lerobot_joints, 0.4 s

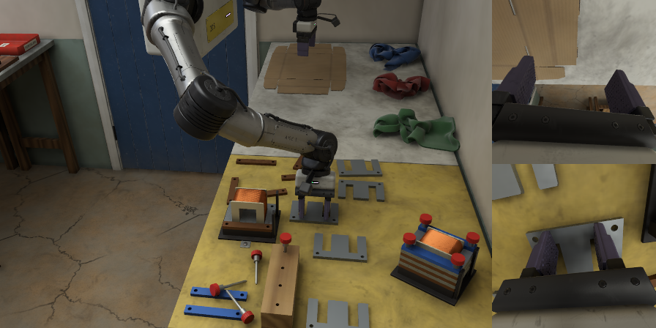R joints 67 54 -105 100 56 -72 -41, 458 -364 21, 5 -28 -96, -99 -16 0, 49. L joints -19 62 7 144 63 -103 44, 262 364 179, 0 0 -100, 0 -100 0, 94. Torso joints 405. Base. Camera 649 -1330 793, -30 79 -54, 94 33 -4
{"right_j1.pos": 66.7, "right_j2.pos": 54.0, "right_j3.pos": -104.9, "right_j4.pos": 99.6, "right_j5.pos": 55.8, "right_j6.pos": -72.0, "right_j7.pos": -41.1, "right_grip.pos": 53, "left_j1.pos": -19.0, "left_j2.pos": 62.2, "left_j3.pos": 7.3, "left_j4.pos": 143.8, "left_j5.pos": 63.5, "left_j6.pos": -103.2, "left_j7.pos": 44.2, "left_grip.pos": 100, "t1.pos": 405.4, "forward.pos": 0.0, "left.pos": 0.0, "turn_left.pos": 0.0}

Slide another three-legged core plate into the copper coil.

{"right_j1.pos": 66.7, "right_j2.pos": 54.0, "right_j3.pos": -104.9, "right_j4.pos": 99.6, "right_j5.pos": 55.8, "right_j6.pos": -72.0, "right_j7.pos": -41.1, "right_grip.pos": 2, "left_j1.pos": -19.0, "left_j2.pos": 62.2, "left_j3.pos": 7.3, "left_j4.pos": 143.8, "left_j5.pos": 63.5, "left_j6.pos": -103.2, "left_j7.pos": 44.2, "left_grip.pos": 100, "t1.pos": 405.4, "forward.pos": -0.1, "left.pos": 0.0, "turn_left.pos": 0.0}
